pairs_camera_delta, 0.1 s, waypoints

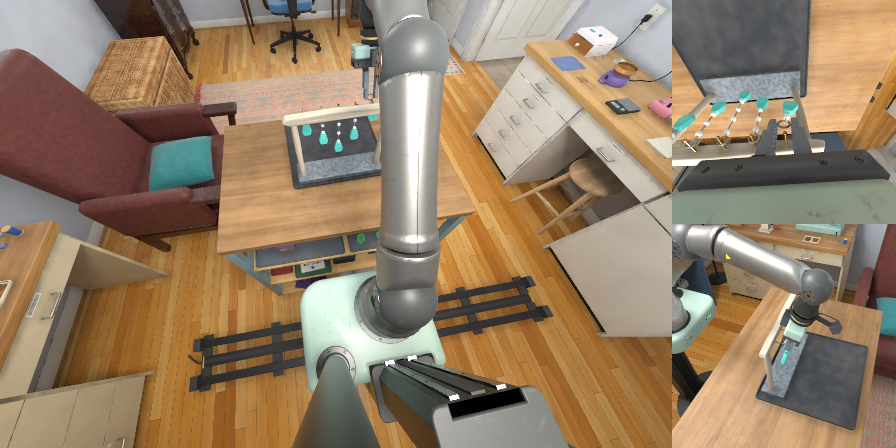R 104 -391 672, 6 67 74, 98 -18 9, 19. Camera 688, 0 -45 -89

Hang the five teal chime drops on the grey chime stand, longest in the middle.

position x=+2 y=+0 z=+0 rotation rx=+0.3 ry=-0.1 rz=+0.1 grip=-2
